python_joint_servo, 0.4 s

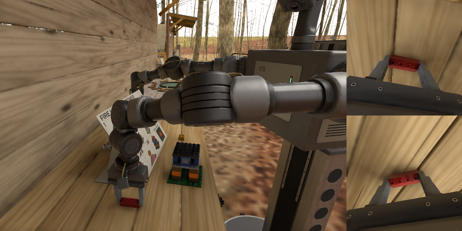R joints 90 41 -134 35 -61 34 -29, 577 -618 778, -1 -1 -100, -85 -53 1, 63. L joints 91 -2 -116 55 -68 15 40, 621 71 779, 0 0 -100, 95 -33 0, 63. Torso joints 661. Base. Camera 583 561 1237, -18 -92 -34, -98 19 1
right.servo_j([1.574, 0.724, -2.340, 0.619, -1.070, 0.594, -0.507])
right.gripper.move(0.063)
left.servo_j([1.582, -0.032, -2.032, 0.955, -1.188, 0.270, 0.707])
left.gripper.move(0.063)
torso.move(0.661)
base.move(0.000, 0.000, 0.000)

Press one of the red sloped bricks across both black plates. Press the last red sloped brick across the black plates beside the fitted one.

right.servo_j([1.676, 0.764, -2.315, 0.701, -1.155, 0.544, -0.493])
right.gripper.move(0.053)
left.servo_j([1.640, 0.024, -1.966, 1.111, -1.240, 0.233, 0.781])
left.gripper.move(0.053)
base.move(0.000, 0.000, 0.001)
